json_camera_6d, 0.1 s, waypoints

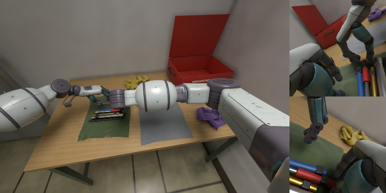R -132 77 752, 0 67 74, 5 -74 67, 25, tips 21 35 153, 30 80 154, 6 82 154. L -268 29 750, 29 55 78, -82 57 -9, 21, tips 21 -37 153, 30 -79 155, 6 -79 155. Base. Head -12 45. Camera 1420, 0 -71 -71
{"right": {"position": [-0.132, 0.077, 0.752], "rotation": [-0.999, -0.038, 0.040, 0.055, -0.737, 0.674], "gripper": 0.025, "thumb": [0.021, 0.035, 0.153], "index": [0.030, 0.080, 0.154], "middle": [0.006, 0.082, 0.154]}, "left": {"position": [-0.268, 0.029, 0.750], "rotation": [0.494, 0.614, -0.615, -0.818, 0.568, -0.090], "gripper": 0.021, "thumb": [0.021, -0.037, 0.153], "index": [0.030, -0.079, 0.155], "middle": [0.006, -0.079, 0.155]}, "base": [0.000, 0.000, 0.000], "head": [-0.211, 0.786]}

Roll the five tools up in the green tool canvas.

{"right": {"position": [-0.132, 0.081, 0.757], "rotation": [-0.999, -0.038, 0.039, 0.054, -0.738, 0.673], "gripper": 0.026, "thumb": [0.021, 0.034, 0.153], "index": [0.030, 0.081, 0.155], "middle": [0.006, 0.083, 0.155]}, "left": {"position": [-0.259, 0.031, 0.754], "rotation": [0.497, 0.618, -0.610, -0.819, 0.567, -0.092], "gripper": 0.022, "thumb": [0.021, -0.037, 0.153], "index": [0.030, -0.080, 0.155], "middle": [0.006, -0.079, 0.154]}, "base": [0.000, 0.000, 0.000], "head": [-0.212, 0.786]}
